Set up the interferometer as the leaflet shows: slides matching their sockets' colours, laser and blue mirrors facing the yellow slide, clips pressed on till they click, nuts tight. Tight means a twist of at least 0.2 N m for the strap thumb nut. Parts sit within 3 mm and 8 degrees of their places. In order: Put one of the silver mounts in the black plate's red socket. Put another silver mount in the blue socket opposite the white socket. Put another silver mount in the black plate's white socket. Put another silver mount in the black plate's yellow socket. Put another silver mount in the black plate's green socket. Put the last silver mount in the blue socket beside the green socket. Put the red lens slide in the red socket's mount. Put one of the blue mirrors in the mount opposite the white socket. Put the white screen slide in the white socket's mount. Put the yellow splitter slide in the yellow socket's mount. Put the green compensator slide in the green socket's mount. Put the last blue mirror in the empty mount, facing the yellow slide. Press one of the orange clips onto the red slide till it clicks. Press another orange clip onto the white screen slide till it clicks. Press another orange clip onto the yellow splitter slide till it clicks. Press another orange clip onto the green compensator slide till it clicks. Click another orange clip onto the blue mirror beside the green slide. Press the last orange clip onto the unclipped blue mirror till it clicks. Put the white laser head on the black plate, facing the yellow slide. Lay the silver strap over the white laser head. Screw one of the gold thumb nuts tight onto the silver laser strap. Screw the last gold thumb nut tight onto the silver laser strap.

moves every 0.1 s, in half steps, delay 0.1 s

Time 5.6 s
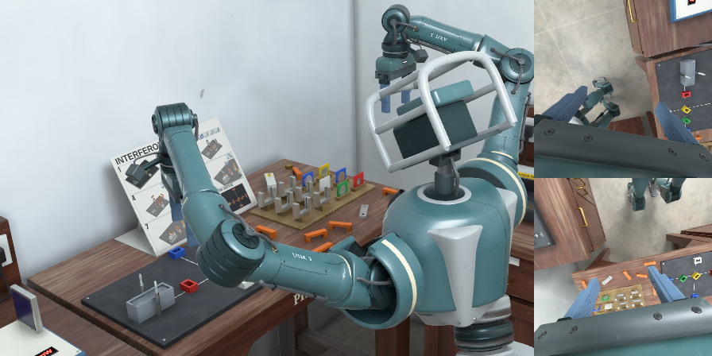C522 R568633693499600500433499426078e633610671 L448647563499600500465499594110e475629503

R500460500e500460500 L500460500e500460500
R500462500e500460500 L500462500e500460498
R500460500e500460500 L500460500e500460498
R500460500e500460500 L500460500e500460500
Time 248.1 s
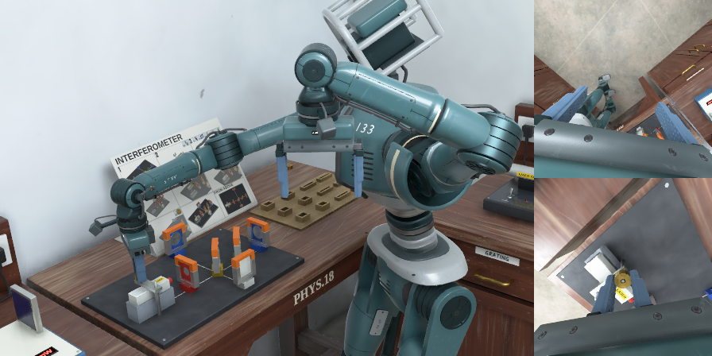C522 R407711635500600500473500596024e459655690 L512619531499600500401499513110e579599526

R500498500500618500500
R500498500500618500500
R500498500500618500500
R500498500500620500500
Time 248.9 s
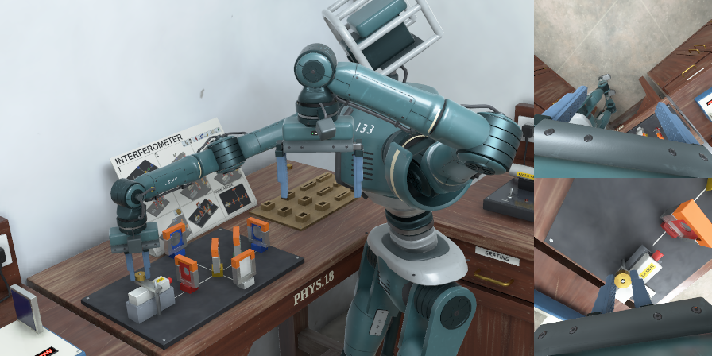C522 R407712635500600500600500507024e460658689 L512619531499600500401499513110e579599526

R500496500500570500500
hold
R500496500500504500500
hold
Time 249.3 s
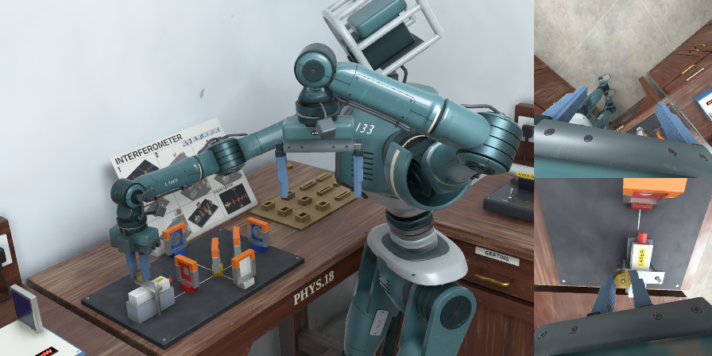C522 R407712635500600500589500455024e460659689 L512619531499600500401499513110e579599526

R500496500500500500510
R500496500500500500509
hold
hold
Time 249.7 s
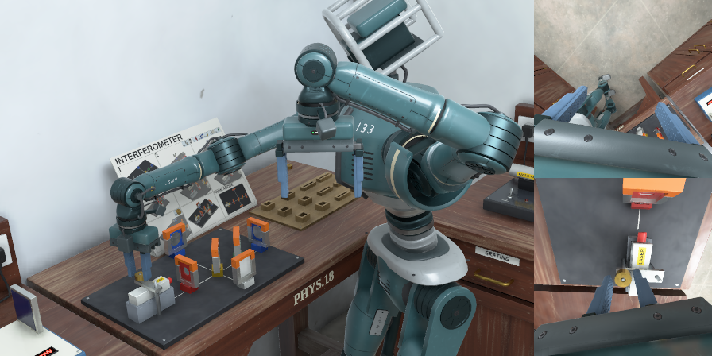C522 R407711635500600500589500455033e460659689 L512619532499600500401499513110e579599526

R500502500500492500500
R500502500500450500500
R500500500500406500500
R500500500500386500500
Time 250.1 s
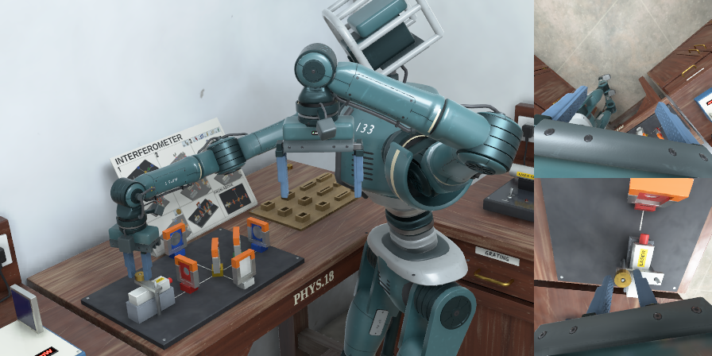C522 R407711635500600500595500470033e460658689 L512619531499600500401499513110e579599526

R500500500500380500500
R500500502500380500500e500500502
R500500502500382500500
R500500500500382500500
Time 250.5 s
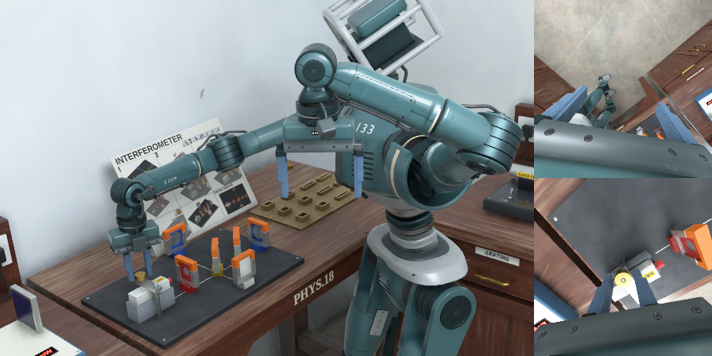C522 R407711635500600499584500554033e459657689 L512619531499600500401499513110e579599526

R500500500500380500500
R500500500500380500500
R500500500500382502500
R500500500500382500500
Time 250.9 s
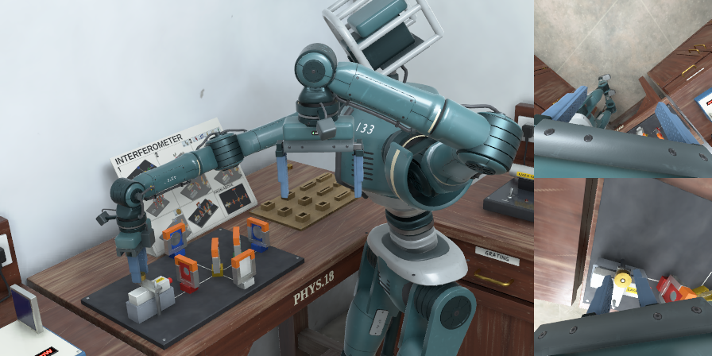C522 R407711635500600500511500599033e459656689 L512619531499600500401499513110e579599526

R500500500500380500500
R500500498500380500500
R500500500500382500500
R500500500500382500500
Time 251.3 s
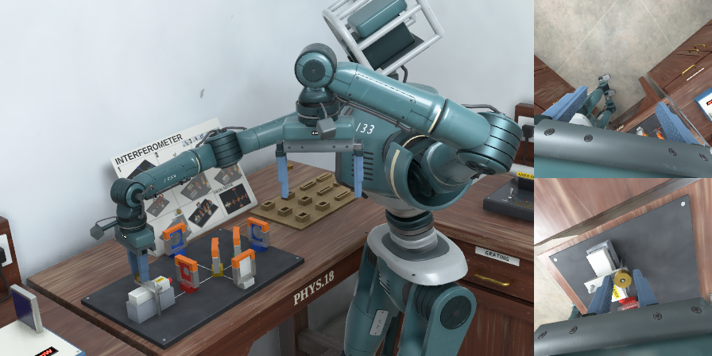C522 R407711635500600500429500571033e458654690 L512619531499600500401499513110e579599526

R500500500500380500500
R500500500500380500500
R500500500500382500500
R500500500500382500500
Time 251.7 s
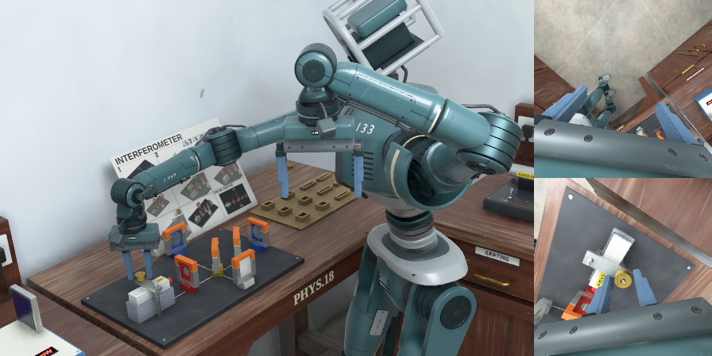C522 R407711635500600500401500489033e458653690 L512619531499600500401499513110e579599526

R500500500500380500500
R500500500500380500500
R500500500500382500500
R500500500500382498500
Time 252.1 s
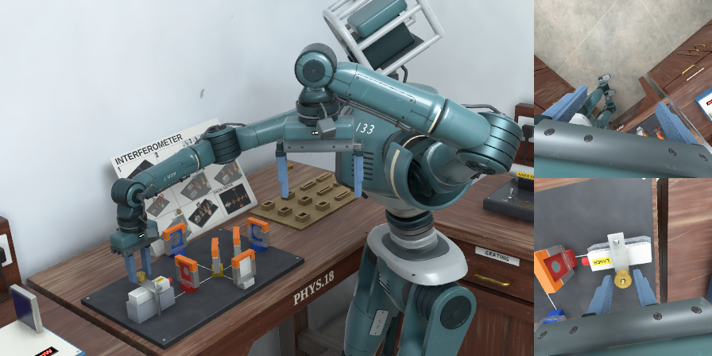C522 R407711635499600500446499416033e458652691 L512619531499600500401499513110e579599526

R500500500500380500500
R500500500500380500500
R500500500500390500500e500504498
R500500500500430500500
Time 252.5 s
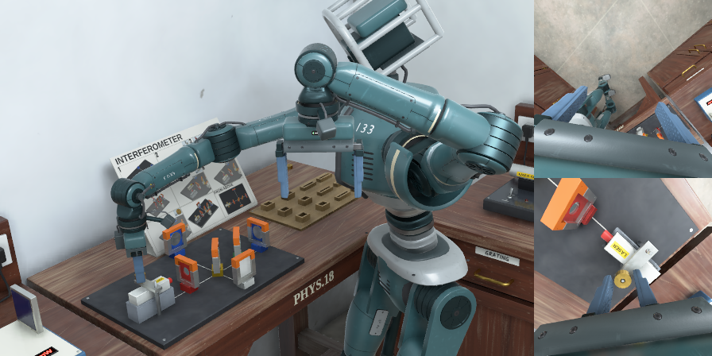C522 R407711635500600499532499405033e458651691 L512619531499600500401499513110e579599526

hold
hold
hold
R500500500500500500467
hold
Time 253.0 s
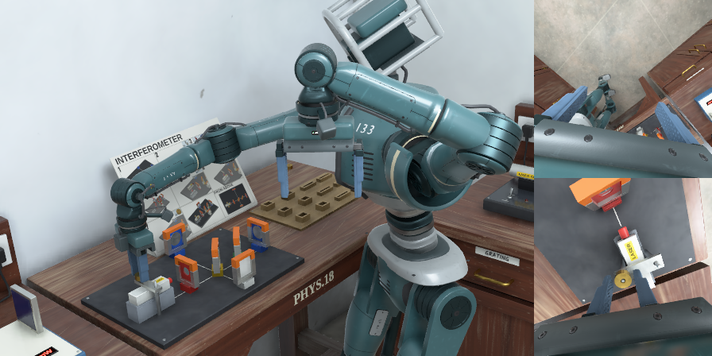C522 R407711635500600499559499419033e458651691 L512619532499600500401499513110e579599526

hold
hold
hold
hold
R500500500500526500500
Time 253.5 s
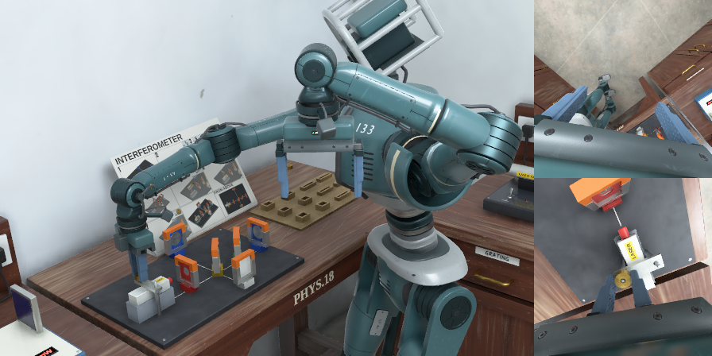C522 R407711635500600499559499420025e458651691 L512619531499600500401499513110e579599526

R500500500500574500500
R500500500500608500500
R500500500500618500500
R500500500500620500500
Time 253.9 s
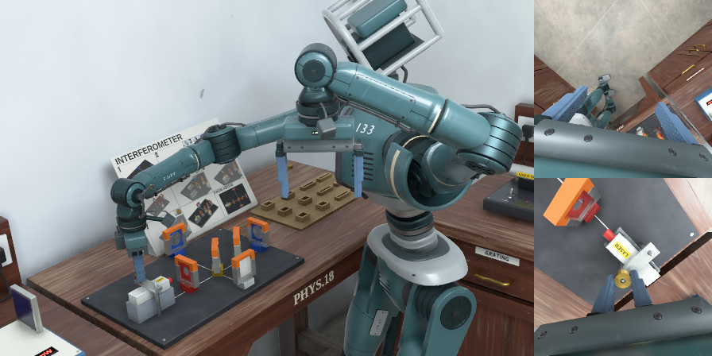C522 R407711635500600499516499401025e458652691 L512619531499600500401499513110e579599526

R500500500500620500500
R500500500500618500500
R500500500500618500500
R500500500500620500500
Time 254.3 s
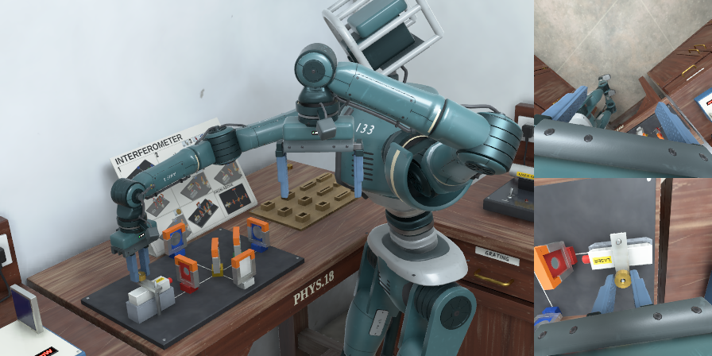C522 R407711635500600500433500426025e458652691 L512619531499600500401499513110e579599526

R500500500500620500500
R500500500500620500500
R500500500500620500500
R500500500500618500500
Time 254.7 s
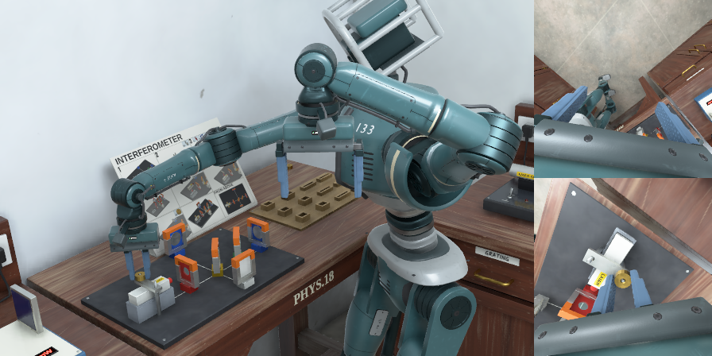C522 R407711635500600500400500506025e458653690 L512619531499600500401499513110e579599526

R500500500500618500500
R500500500500620500500
R500500500500620500500e504514498
R500500500500620500500
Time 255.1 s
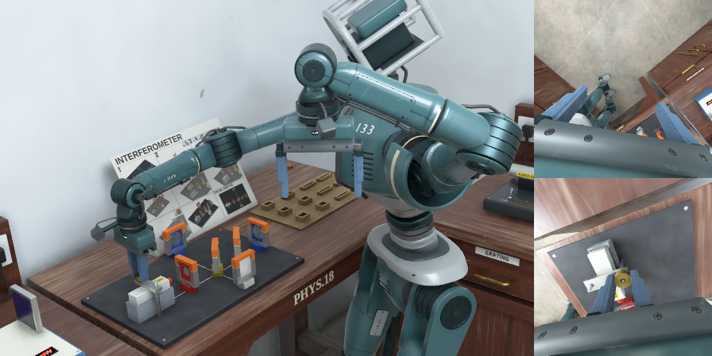C522 R407711635500600500442500581025e458654690 L512619531499600500401499513110e579599526

R500500500500620500500
R500502500500620500500
R500502500500618500500
R500502500500618500500
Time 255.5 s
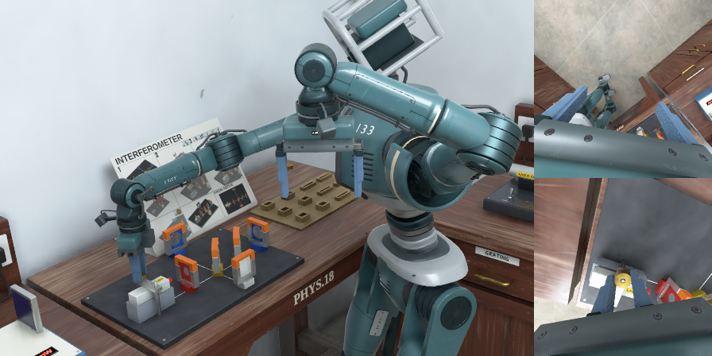C522 R407711635500600500528500596025e459656689 L512619532499600500401499513110e579599526

R500502500500620500500
R500502500500620500500
R500502500500620500500
R500502500500620502500
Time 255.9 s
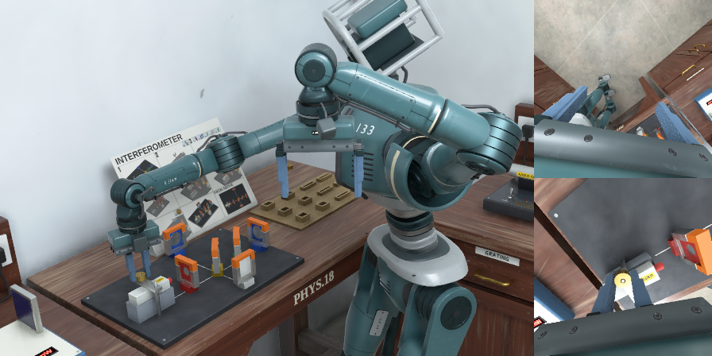C522 R407711635500600500592500539025e459658689 L512619532499600500401499513110e579599526

R500502500500620502500
R500502500500592500500
R500502500500544500500
hold
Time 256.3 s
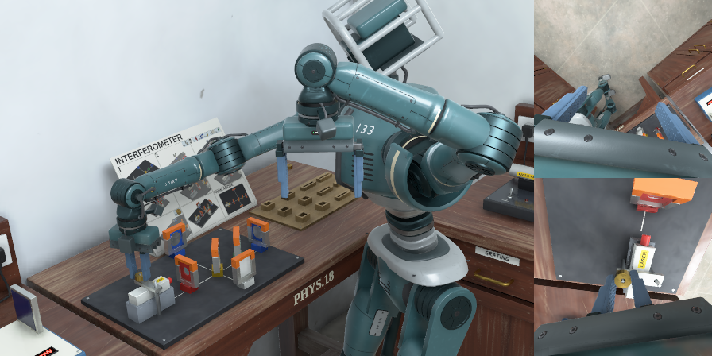C522 R407711635500600500591500459025e460659689 L512619531499600500401499513110e579599526

hold
R500502500500500500510
R500502500500500500508
hold
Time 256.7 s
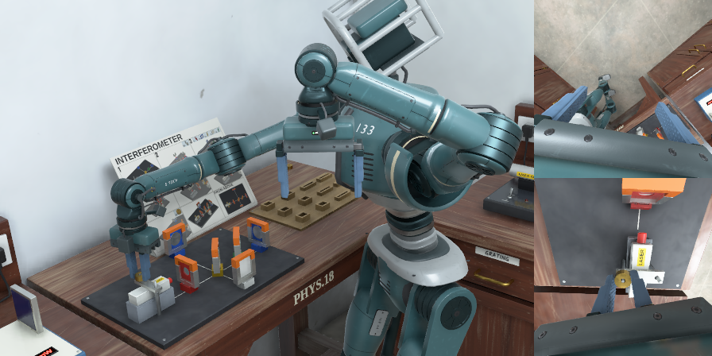C522 R407712635500600500589500454029e460659689 L512619531499600500401499513110e579599526

hold
R498498500500492500500
R498498500500450500500
R500500498500406500500
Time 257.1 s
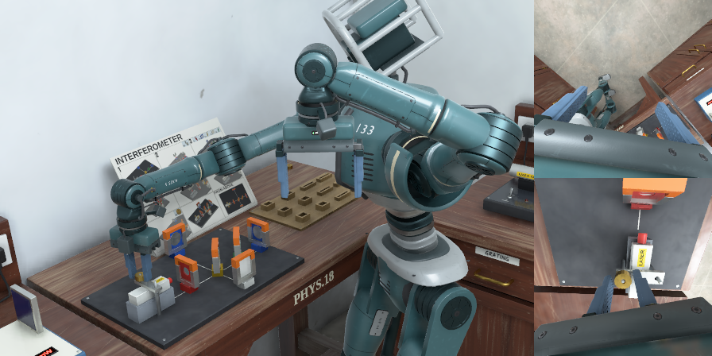C522 R407712635500600500590500456033e460659689 L512619531499600500401499513110e579599526

R500500500500386500500
R500500500500382500500
R500500502500380500500
R500500500500380500500
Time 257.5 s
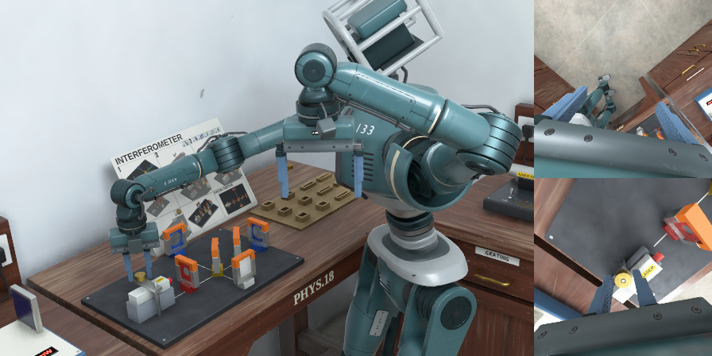C522 R407712635500600500595500533033e459657689 L512619531499600500401499513110e579599526

R500500500500380500500
R500500500500380500500
R500500500500382500500
R500500500500382500500
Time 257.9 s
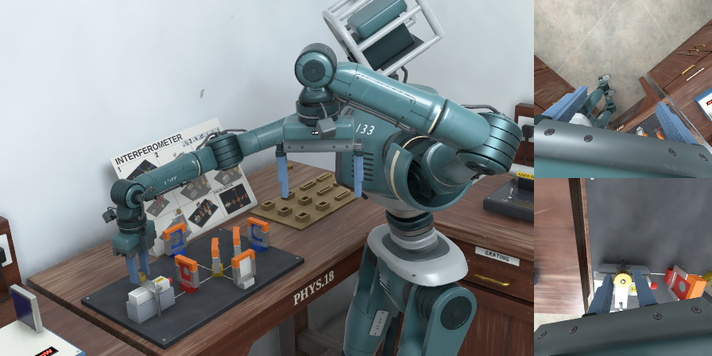C522 R407712635500600500533500594033e459656689 L512619531499600500401499513110e579599526

R500500500500380500500
R500500500500380500500
R500500500500380500500
R500500500500382500500e500502500
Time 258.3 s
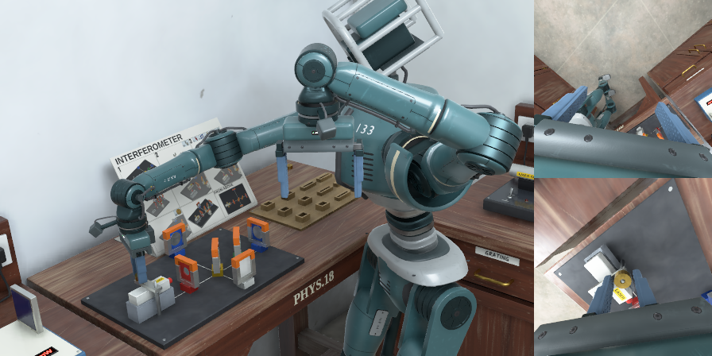C522 R407712635500600500447500585033e458654690 L512619531499600500401499513110e579599526

R500500500500382500500
R502502498500380500500
R500500500500380500500
R500500500500380498500
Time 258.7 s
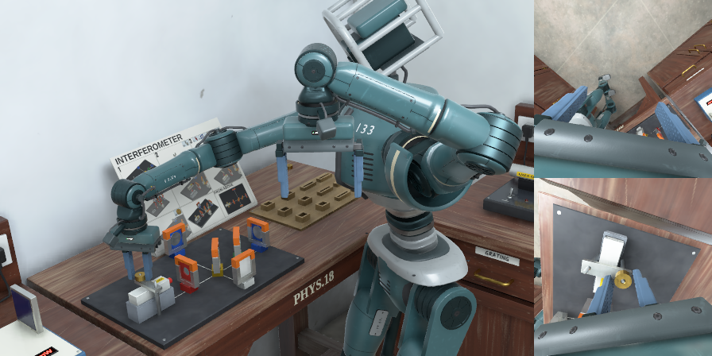C522 R407712635500600500401500512033e458654690 L512619531499600500401499513110e579599526

R500500500500382498500
R500500500500382500500
R500498500500380500500
R500500500500380500500
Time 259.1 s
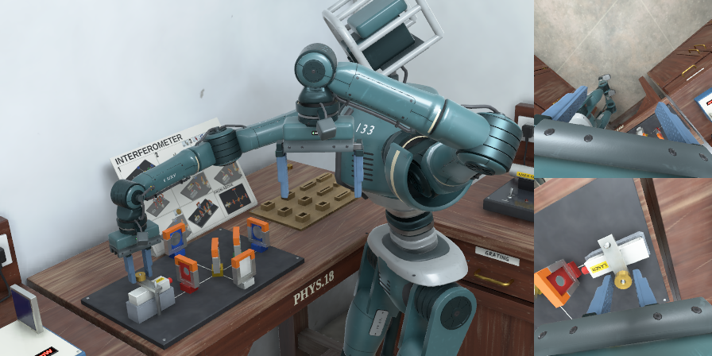C522 R407712635500600500428500430033e458653690 L512619531499600500401499513110e579599526

R500500500500382500500
R500500500500382500500
R500500500500380500500
R500500500500388500500
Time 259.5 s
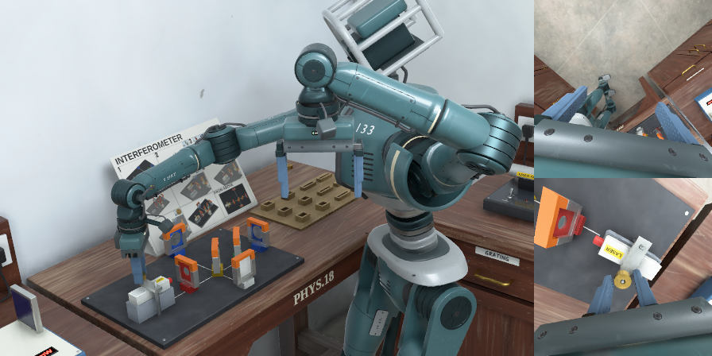C522 R407712635500600500510500400033e458651690 L512619531499600500401499513110e579599526

R500500500500430500500
hold
R500500500500496500500
hold
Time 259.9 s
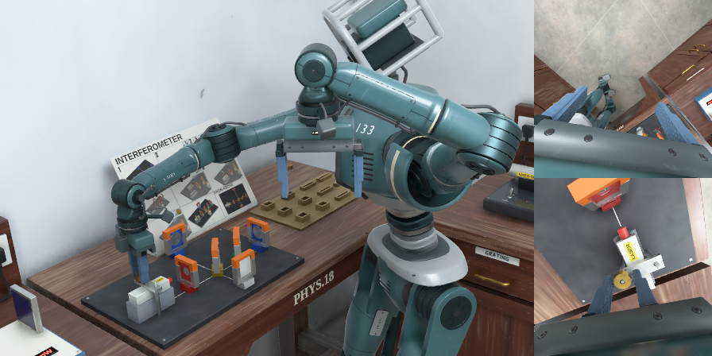C522 R407712635500600500559500419033e458651691 L512619531499600500401499513110e579599526

hold
R500500500500502500467
hold
hold
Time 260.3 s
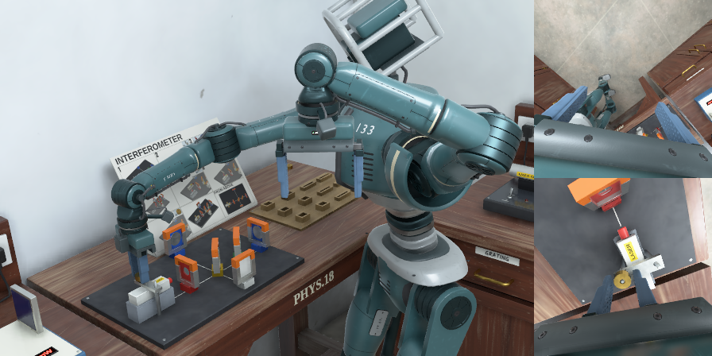C522 R407712635500600500559500419028e458651691 L512619531499600500401499513110e579599526

R500500500
R500500500500508500500
R500500500500548500500
R500500500500594500500
